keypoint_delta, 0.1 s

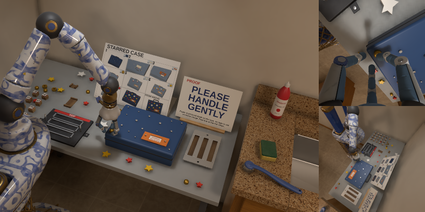R -126 1109 1167, 0 100 1, 98 0 18, 29, tips 0 -24 147, 18 10 144, -20 12 146. Base. Camera 1215, 6 63 77, 100 -9 0

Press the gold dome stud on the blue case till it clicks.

R493486510486499495512500500t500497500i512508506m497502500 B500500500
